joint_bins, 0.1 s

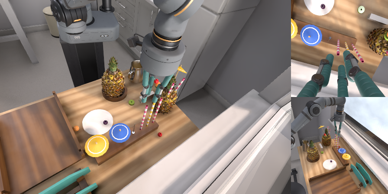R joints 11 -36 45 46 -34 108 -85, 632 159 263, -1 0 -100, -97 26 1, 26. Torso joints 776. Base. Camera 899 -20 638, -55 34 -77, 36 92 15

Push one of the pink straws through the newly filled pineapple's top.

128 128 128 128 128 128 128 51 128 128 128 128
